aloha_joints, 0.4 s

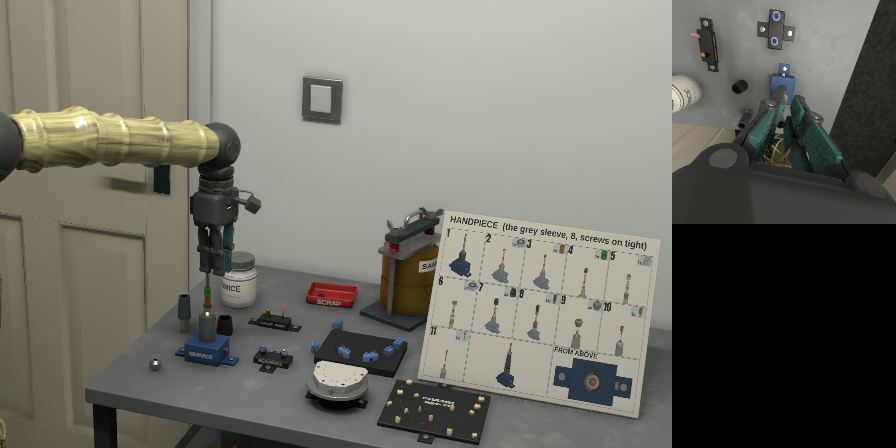R joints 152 41 41 111 -50 -77 80, 640 -226 207, 0 -1 -100, -57 -82 0, 11. Torso joints 511. Base. Camera 562 -1902 896, 17 93 -34, 99 -16 5
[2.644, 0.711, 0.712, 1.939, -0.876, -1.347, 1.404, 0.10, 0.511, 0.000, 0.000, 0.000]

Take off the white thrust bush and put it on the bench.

[2.601, 0.642, 0.751, 1.830, -0.838, -1.375, 1.377, 0.08, 0.511, 0.000, 0.000, 0.000]
